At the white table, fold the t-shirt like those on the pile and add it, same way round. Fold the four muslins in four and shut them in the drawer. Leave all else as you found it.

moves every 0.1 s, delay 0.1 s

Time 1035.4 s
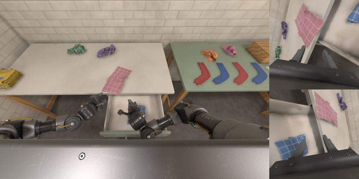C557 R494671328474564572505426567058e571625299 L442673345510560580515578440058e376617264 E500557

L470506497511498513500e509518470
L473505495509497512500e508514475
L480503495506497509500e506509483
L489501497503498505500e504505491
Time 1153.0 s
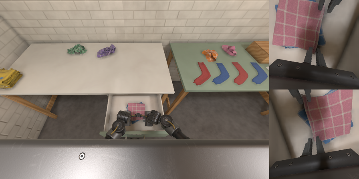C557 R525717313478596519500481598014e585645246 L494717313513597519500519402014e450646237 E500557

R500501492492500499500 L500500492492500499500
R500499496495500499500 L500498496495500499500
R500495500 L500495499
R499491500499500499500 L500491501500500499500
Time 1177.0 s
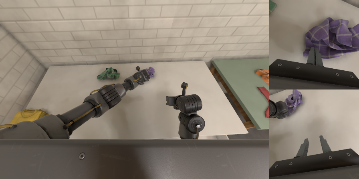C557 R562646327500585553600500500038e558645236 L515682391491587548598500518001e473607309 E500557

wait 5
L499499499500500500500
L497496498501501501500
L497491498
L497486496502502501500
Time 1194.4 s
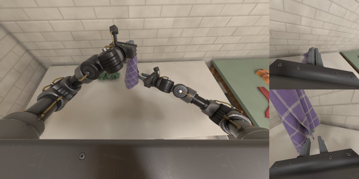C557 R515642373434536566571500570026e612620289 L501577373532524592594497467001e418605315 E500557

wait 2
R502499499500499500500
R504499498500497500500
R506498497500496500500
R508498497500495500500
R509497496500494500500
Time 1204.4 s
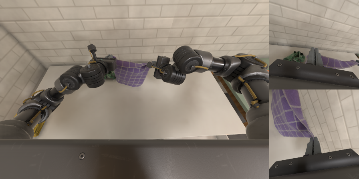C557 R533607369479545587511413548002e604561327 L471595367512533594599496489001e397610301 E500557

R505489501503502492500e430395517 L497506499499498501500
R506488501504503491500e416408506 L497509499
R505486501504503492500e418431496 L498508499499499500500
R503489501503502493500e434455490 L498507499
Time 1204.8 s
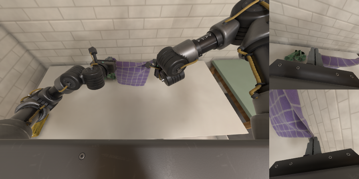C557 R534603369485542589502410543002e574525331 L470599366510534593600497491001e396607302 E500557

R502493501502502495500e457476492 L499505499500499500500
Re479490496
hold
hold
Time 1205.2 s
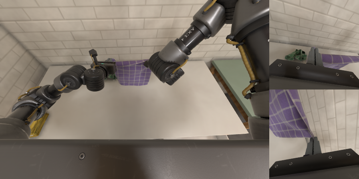C557 R535600370489541591498409541002e563518328 L469600366509534594600497492001e395606303 E500557

hold
hold
L500500500
R500500499
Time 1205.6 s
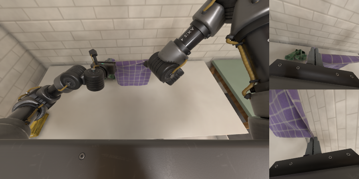C557 R535600370489541591498409541002e563518328 L469600366509534593600496492001e395606303 E500557

hold
hold
hold
hold
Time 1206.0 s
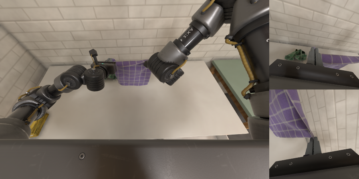C557 R535600369489541591498409541002e563519328 L470600366509534593600497492001e395606303 E500557

hold
hold
hold
hold
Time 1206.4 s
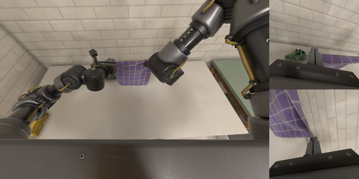C557 R535600369489541591498409541002e563519328 L470600366509534593600497492001e395606303 E500557

hold
hold
hold
hold
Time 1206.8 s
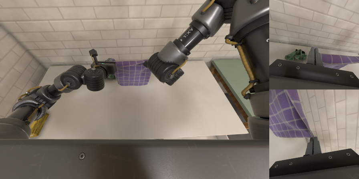C557 R535600369489541591498409541002e563519328 L470600366509534593600497492001e395606303 E500557

hold
hold
hold
hold
R505500500e506497500 L505500500
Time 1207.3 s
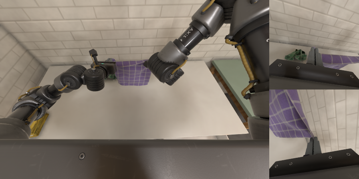C557 R535600369489541591498409541002e563519328 L470600366509534593600497492001e395606303 E500557

R510500501500499500500e517495499 L511500501499499500500
R517501502e537495500 L517500502499498501500
R522502502499498500500e559502499 L522501503499498501500
R524502502499498500500e583514496 L525501503499498501500
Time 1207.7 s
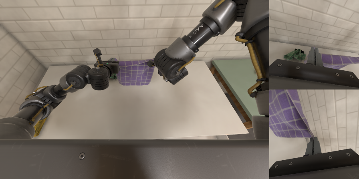C557 R540600370488541590497409541002e570517328 L475600367507535593600497493001e401608305 E500557

R524503501499498501500 L526502502498498501500
R525504500499498501500e606541477 L526504501498498502500
R524504499e601553467 L526504500498499501500
R525505498499498500500 L526507500497499500500
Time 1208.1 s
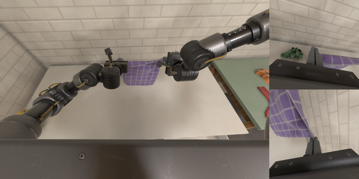C557 R551603371486543589497410543002e615532321 L486602368504538592600499496001e414609311 E500557

R526508498 L526511500496500500500
R521512498499499500500 L522515499495500500500
R516514497498499500500 L516516498495500500500
R509517492497499500500 L509519492494500500500
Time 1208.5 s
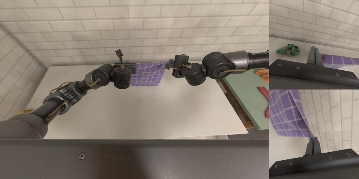C557 R560607371486545588497411545002e633546310 L494607368504543590600498497001e422610312 E500557

R504519486497500500500 L504521487493500500500e512522484
R502521481496500500500 L502522483492500500500e511525480
R502522480496500500500 L502521482493500501500
R502522481497500499500 L502521482494500501500
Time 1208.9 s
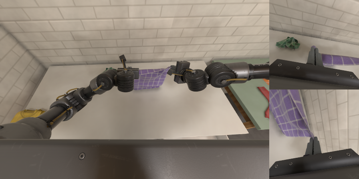C557 R562615365485549586496413549002e639554305 L497615363504552585600498497001e428617307 E500557

R501522482497500500500 L502522482494500500500
R500521483497499500500 L501521483494500500500
R500520482497499500500 L500520484494500500500
R499520482497500500500 L500521483494500500500
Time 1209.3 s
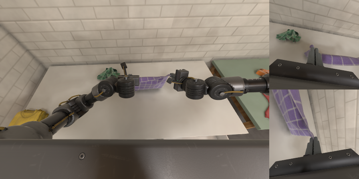C557 R563626356485554583496416554002e643569298 L498625354504560580600499497001e429625299 E500557

R500519482497500500500 L500521483494500500500
R500520483497500500500 L500521483495500501500
R501520483498500499500 L500520484495499501500
R501521483498500499500 L500520483495499500500
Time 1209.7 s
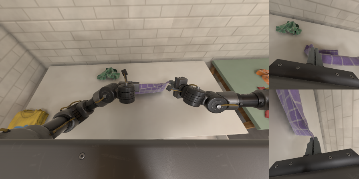C557 R563634349485558580496419558002e643585290 L498634348503566575600499497001e429629293 E500557

R502520483498500500500e494537480 L501520483495500500500
R501519483498500500500e493531483 L500520483495500500500
R500520483e493530482 L500521483495500500500
R501520483498500499500 L500521483495500500500
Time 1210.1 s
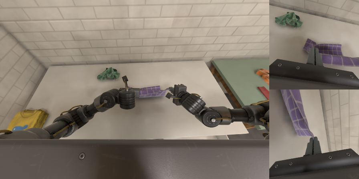C557 R563641342485560579496420560002e641595284 L498641341503571570600499497001e428631289 E500557

R502520482498500499500 L501520483495500501500
R501519483498500500500 L501519484495500501500
R500518484498500500500 L501518485495500500500
R500515487498500500500 L500514488496500500500
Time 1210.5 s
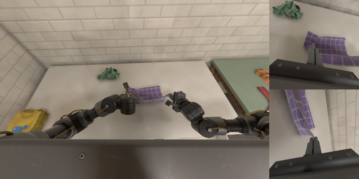C557 R564650334486563577496422563002e638606275 L498651334503576565600499497001e427635283 E500557

R500511490 L500511491
R500506495499500500500 L500506495499500500500
hold
R500500500
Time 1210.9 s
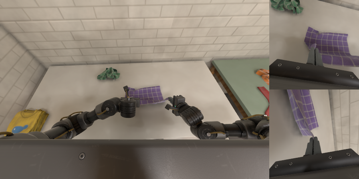C557 R564653332486563576496423564002e638608273 L499654331503578563600499497001e427635282 E500557

hold
hold
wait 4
R500499500 B497500500
B485500500
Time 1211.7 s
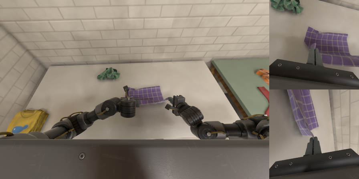C557 R564653331486564576496423564002e638608273 L499654331503578563600499497001e427635281 E500557

B469500500
R500498496 B456500500
B450500500
B451500500
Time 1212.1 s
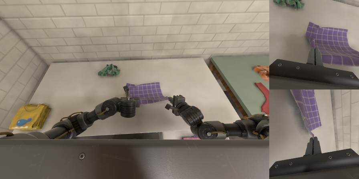C557 R564653332486564576496423564002e638608274 L499653331503578563600499497001e427635282 E500557

B462500500
B478500500
hold
hold
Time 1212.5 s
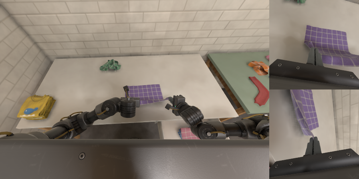C557 R564653332486563576496423563002e638608274 L499653332503577563600499497001e427635283 E500557

hold
hold
hold
hold
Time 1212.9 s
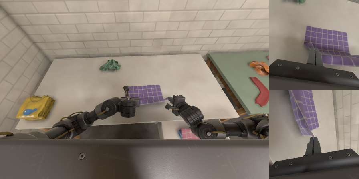C557 R564653332486564576496423564002e638608273 L499653331503578563600499497001e427635282 E500557

hold
hold
hold
hold
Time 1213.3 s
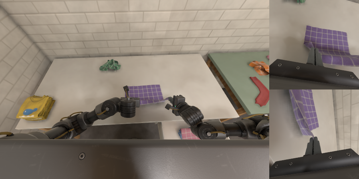C557 R564653332486564576496423564002e638608273 L499653331503578563600499497001e427635282 E500557

R500503496 L500502497499500500500
R500507494499500500500 L500506495498500500500
R500511491498500500500 L500510493497499500500
R500514488497500500500 L500513491496499500500
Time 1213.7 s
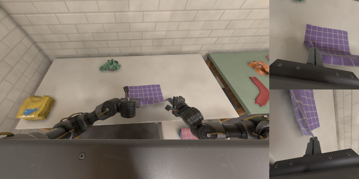C557 R564655330486564575496424564002e638608272 L499655330503579561600499497001e427636281 E500557

R500516486497500499500 L500515490495499500500
R500517486497500499500 L500516489495500500500
R500518485497500500500 L501518488494500501500
R500517485497500500500 L500517488494499501500
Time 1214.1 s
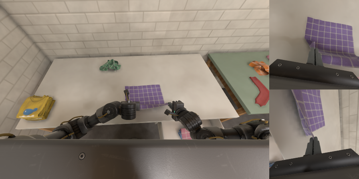C557 R564662325486567573495426567002e637611269 L499662326502583556600499498001e427638277 E500557

R500518485497500500500 L501517488494499500500
R500518486497500500500 L501518489495500500500
R500518486497500499500 L500519489495500500500
R500518486497500499500e498503497 L500518489495500500500
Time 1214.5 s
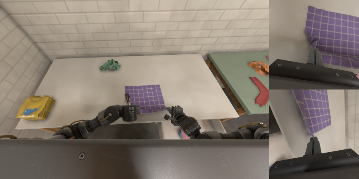C557 R564670319486570570495429570002e637613266 L499669321501587549600499499001e428640272 E500557

R500518485497500500500e498503498 L500518488495500500500
R500517486497500500500 L501518488495500500500
R500516485 L500518489495500500500
R500514486498500500500 L501515489496500500500
